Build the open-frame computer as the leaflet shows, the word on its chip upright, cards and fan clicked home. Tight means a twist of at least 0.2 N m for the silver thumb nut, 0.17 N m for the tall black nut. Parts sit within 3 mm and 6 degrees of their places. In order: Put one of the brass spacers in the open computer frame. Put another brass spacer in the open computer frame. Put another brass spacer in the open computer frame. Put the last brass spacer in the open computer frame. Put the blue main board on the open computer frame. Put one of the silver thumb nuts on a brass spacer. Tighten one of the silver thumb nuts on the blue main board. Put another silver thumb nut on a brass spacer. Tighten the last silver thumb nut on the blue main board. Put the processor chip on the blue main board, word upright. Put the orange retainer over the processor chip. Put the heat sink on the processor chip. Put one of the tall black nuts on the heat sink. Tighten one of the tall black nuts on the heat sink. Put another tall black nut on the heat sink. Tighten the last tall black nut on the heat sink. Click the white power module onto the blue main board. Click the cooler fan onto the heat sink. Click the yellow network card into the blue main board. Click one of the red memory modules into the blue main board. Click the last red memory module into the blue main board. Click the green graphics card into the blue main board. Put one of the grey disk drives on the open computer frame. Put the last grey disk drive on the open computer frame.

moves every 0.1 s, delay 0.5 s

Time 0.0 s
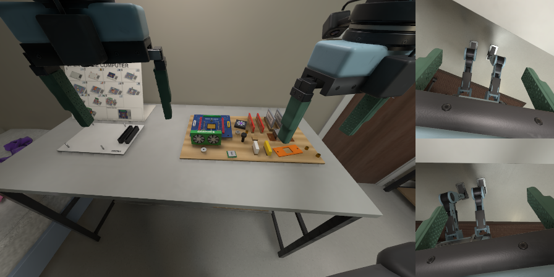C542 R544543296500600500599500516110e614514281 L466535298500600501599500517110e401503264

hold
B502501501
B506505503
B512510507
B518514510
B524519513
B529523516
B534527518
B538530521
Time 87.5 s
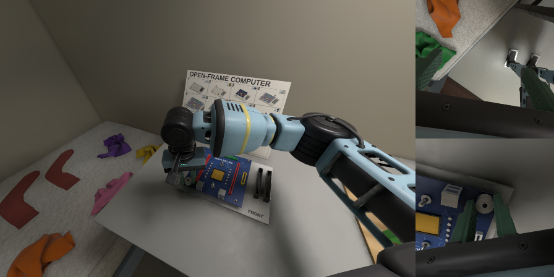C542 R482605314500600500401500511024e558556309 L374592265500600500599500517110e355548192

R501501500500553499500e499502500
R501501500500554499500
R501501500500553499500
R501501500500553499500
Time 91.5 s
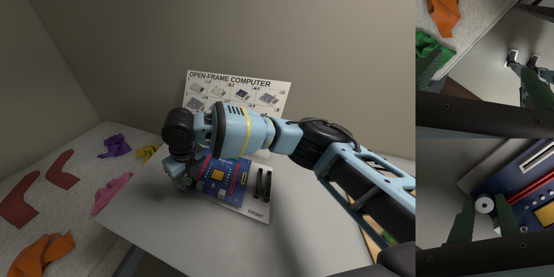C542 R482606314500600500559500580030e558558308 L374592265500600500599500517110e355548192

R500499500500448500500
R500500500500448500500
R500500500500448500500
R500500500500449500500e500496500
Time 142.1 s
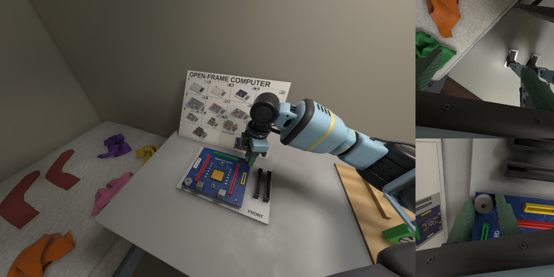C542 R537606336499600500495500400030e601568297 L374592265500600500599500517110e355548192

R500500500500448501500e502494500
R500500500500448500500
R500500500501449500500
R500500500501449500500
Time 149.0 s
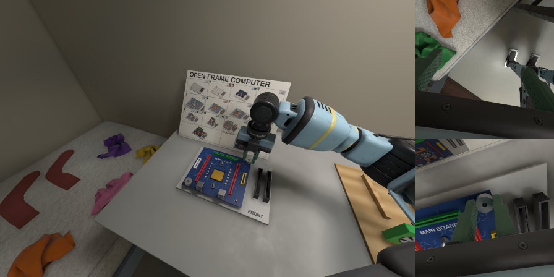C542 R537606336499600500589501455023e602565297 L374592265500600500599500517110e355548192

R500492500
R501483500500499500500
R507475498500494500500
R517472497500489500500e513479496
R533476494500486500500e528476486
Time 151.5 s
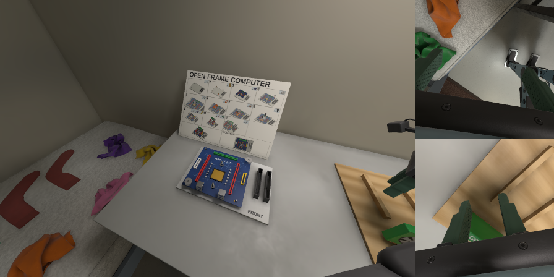C542 R620588292499600500578500563038e645542220 L374592265500600500599500517110e355548192

R526498454500482500500e480503454
R524503454500483499500e478505458
R522510456499483499500e478507463
R514521469499485500500e484509475
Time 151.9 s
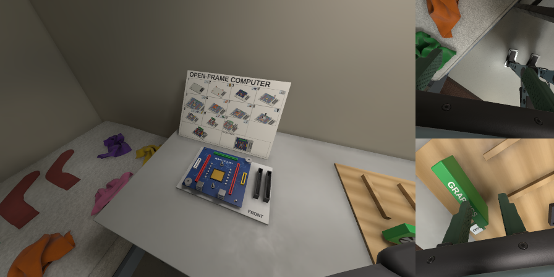C542 R634587273500600500558500581038e639540197 L374592265500600500599500517110e355548192

R508530483500489500500e490511485
R503530494500494500500e496509494
R501526499e499506498
R500519500e500504500
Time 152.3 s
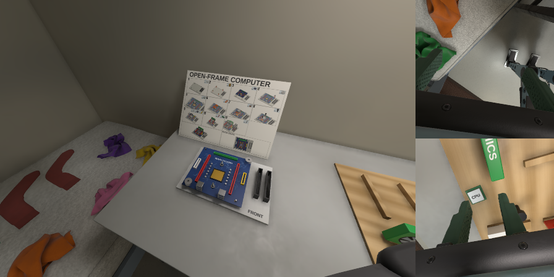C542 R645588253500600500535500594038e630543178 L374592265500600500599500517110e355548192

R500512500e500503500
R500506500e500502500
R500503500
R500502500
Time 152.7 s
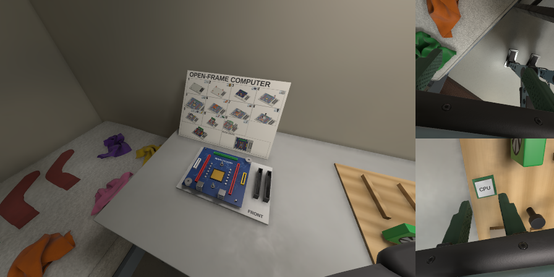C542 R647601248500600500525500597038e627546174 L374592265500600500599500517110e355548192

hold
hold
hold
R500504500
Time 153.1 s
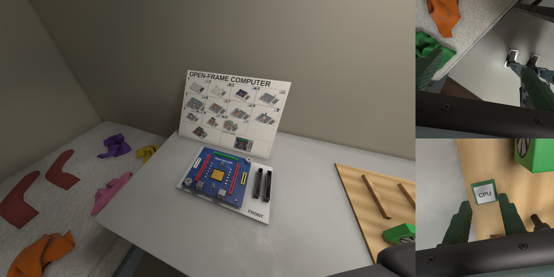C542 R647604248500600500525500597038e627547174 L374592265500600500599500517110e355548192

R499509500
R499513500
R500513500
R501511500
R500509500
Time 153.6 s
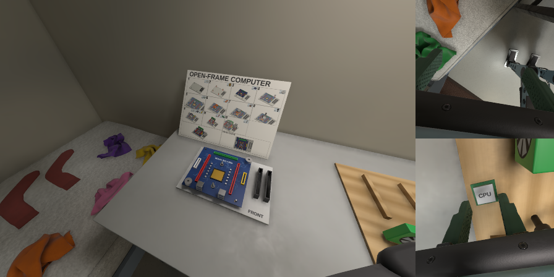C542 R647605248500600500525500597038e627547174 L374592265500600500599500517110e355548192

hold
hold
R500500500
R500500500500500499489
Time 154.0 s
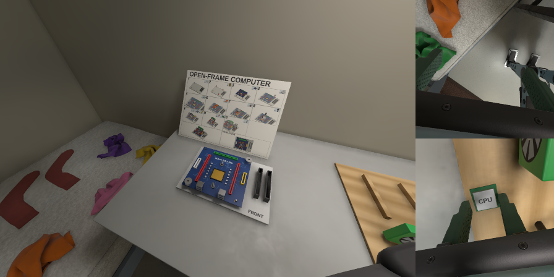C542 R646610248500600500525500597038e628548174 L374592265500600500599500517110e355548192

Re500503500
hold
hold
hold
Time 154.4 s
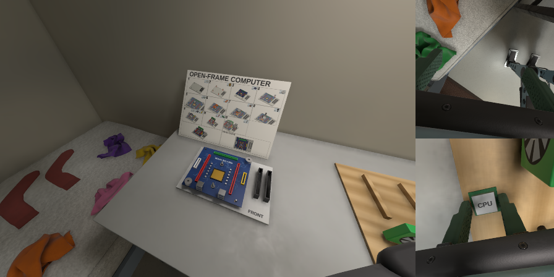C542 R646611248500600500525500597038e628548174 L374592265500600500599500517110e355548192

R500500500500500500496
hold
hold
R500492500
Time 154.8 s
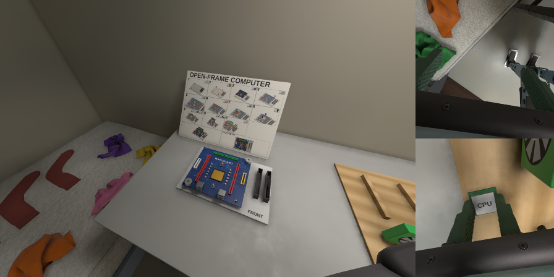C542 R646612248500600500525500597029e628550174 L374592265500600500599500517110e355548192

R500482500
R499471500e499494499
R499463500e500493501
R498456503500503501500e502488503
R493454507500506501500e505487508
R481466519500510500500
R469482531500513500500
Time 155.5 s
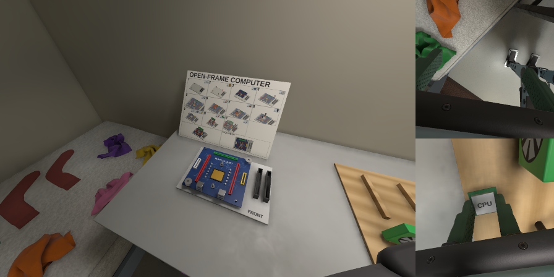C542 R646607248501600500525500597029e627548174 L374592265500600500599500517110e355548192

R463493538500515501500
R461500538500515501500e520495538
R460503537500515500500e520499542
R460503536500515500500
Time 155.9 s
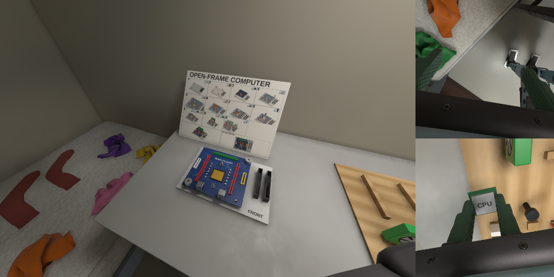C542 R644588250500600500531500595029e629542177 L374592265500600500599500517110e355548192

R460502536500515501500
R459503536500515501500
R459503535500515500500
R459503534500515500500
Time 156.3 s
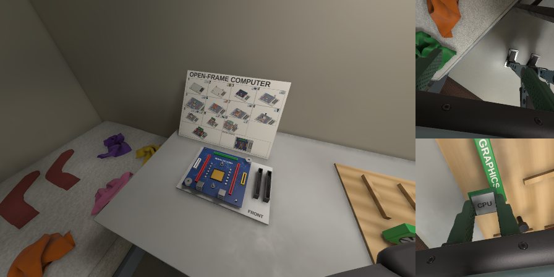C542 R628585266500600500551500586029e638540194 L374592265500600500599500517110e355548192

R457502533501515500500
R457502532501515500500
R457503531500515500500
R456503530500515500500
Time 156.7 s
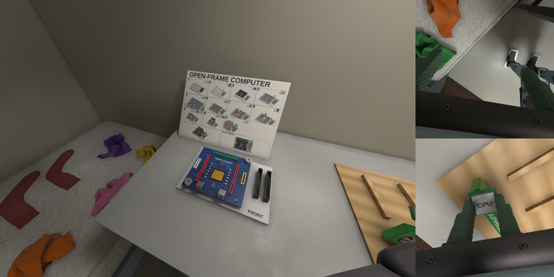C542 R611587282500600499569500572029e644540218 L374592265500600500599500517110e355548192

R454503529500515500500
R453502528500515500500e474512557
R453502526500515501500e472510551
R452502524501515500500e467510549
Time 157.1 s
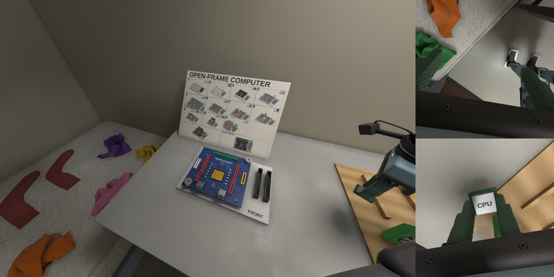C542 R592588297501600500583500555029e643546245 L374592265500600500599500517110e355548192

R451503522500515500500e463510546
R450502521501514500500e462505541
R450503517500514500500e462497536
R449502514500515500500e460495533
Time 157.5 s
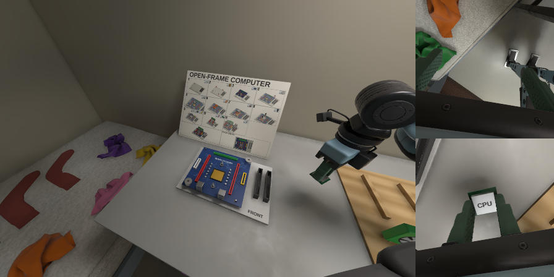C542 R572589310500600500594500535029e632553271 L374592265500600500599500517110e355548192

R448502511501515500500e458496530
R447503508501515500500e459491526
R447503504501515501500e459491522
R449504500500514501500e457496519
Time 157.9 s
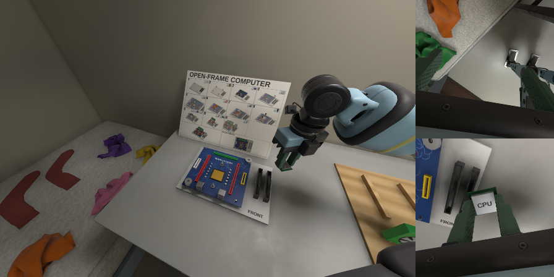C542 R551590319501600500599500514029e615555289 L374592265500600500599500517110e355548192

R455508496500514500500e463502514
R462511493500515500500e468505510
R474515493500514501500
R484517496500512501500
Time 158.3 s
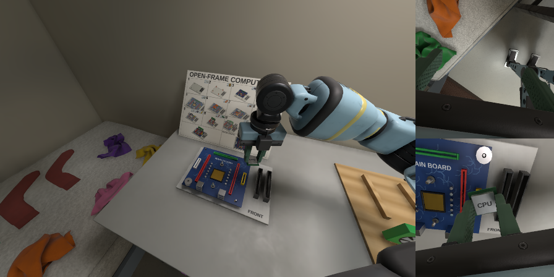C542 R528591324501600500600499491029e596551301 L374592265500600500599500517110e355548192

R493516498500508500500
R498512499
R500507500
hold
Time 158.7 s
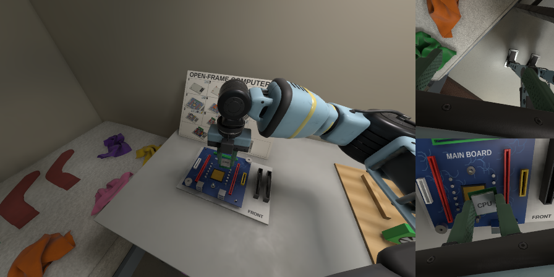C542 R510595322500600500595499469029e582553306 L374592265500600500599500517110e355548192

R501501500
hold
hold
hold
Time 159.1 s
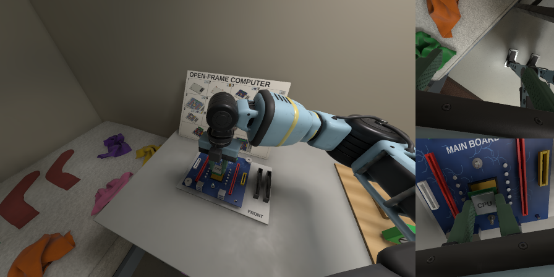C542 R507601322500600500592500460029e581556306 L374592265500600500599500517110e355548192

R500504500
R500507500
R501508500
R501507500
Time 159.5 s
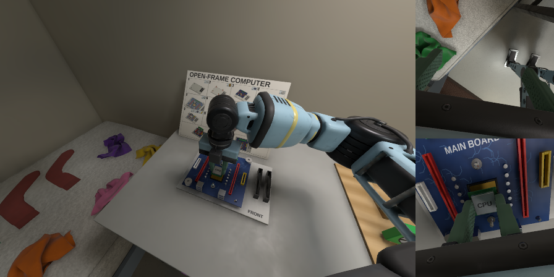C542 R507602322500600500592500460029e581557306 L374592265500600500599500517110e355548192

R500506500
R500505500
R500504500
R500504500
R500503500
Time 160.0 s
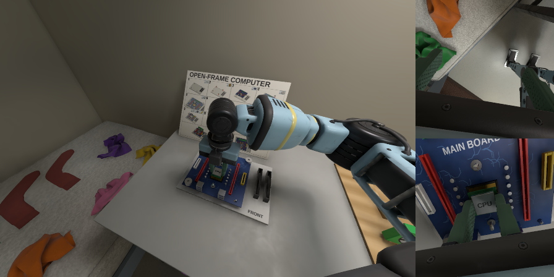C542 R507605322500600500592500460029e581558306 L374592265500600500599500517110e355548192

R500503500
hold
hold
R500502500500500500510
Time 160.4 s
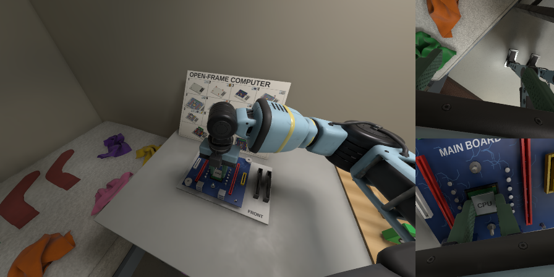C542 R507607322500600500592500460029e581559306 L374592265500600500599500517110e355548192

R500502500500500500509
hold
hold
hold
hold
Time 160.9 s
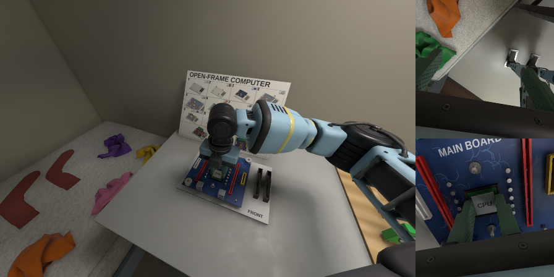C542 R507607322500600500592500460029e581560306 L374592265500600500599500517110e355548192

R500492500
R501482500
R505471499500502500500e503483501
R513466497500505500500e511480499
R529470494500507500500
R544480489500508500520
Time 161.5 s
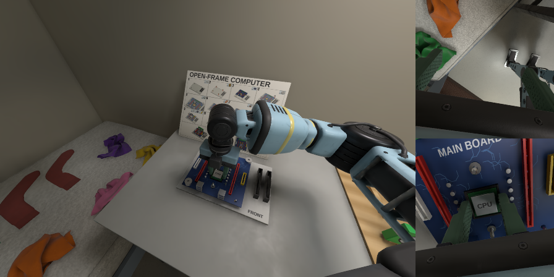C542 R507607321500600500592500460038e581559306 L374592265500600500599500517110e355548192

R551490486500509500500
R553496484499509499500
R553499483499509499500
R552500482500509500500e550497466
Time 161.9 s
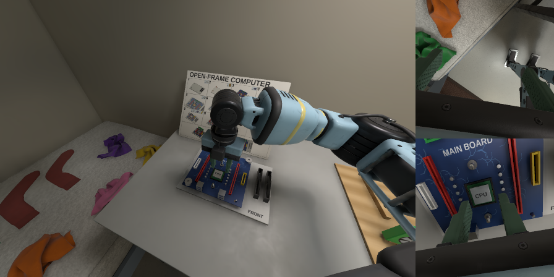C542 R511595321500600500590500456038e587552305 L374592265500600500599500517110e355548192

R553501481500509500500
R552500480499509500500
R551500480499509500500
R551500480500509499500
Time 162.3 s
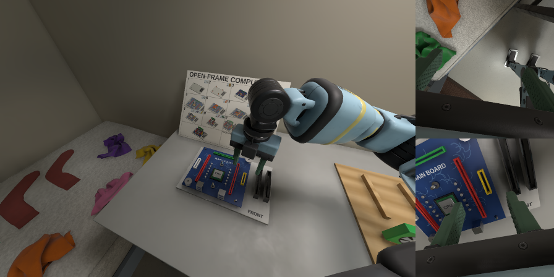C542 R533591314500600500583500444058e608552295 L374592265500600500599500517110e355548192

R552500479500509499500
R552500478499509500500
R551500478499509500500
R551501477500509499500
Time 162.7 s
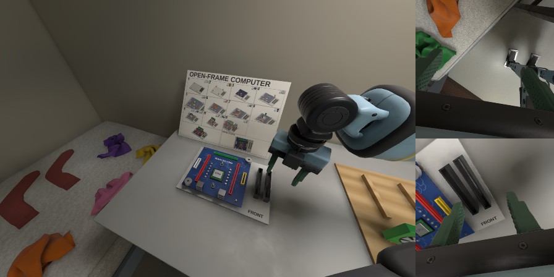C542 R556590305499600500575500433058e628550276 L374592265500600500599500517110e355548192

R551501477500509499500
R551500477500509500500e506492435
R551500476500509500500e501497436
R550501476500509500500
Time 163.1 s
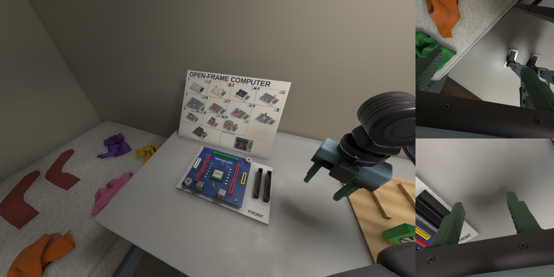C542 R578591295500600500565500424058e642547249 L374592265500600500599500517110e355548192

R550501476500509499500
R551501475500509499500
R550501475500509500500e488500457
R550501475499509500500e488502465
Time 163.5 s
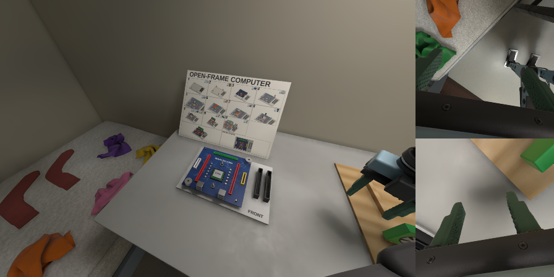C542 R601591285500600500554500416058e645544220 L374592265500600500599500517110e355548192

R550501475499509499500e488500470
R549501475500509499500e488498474
R549500475500510500500e490500479
R549501475500510500500e492501485
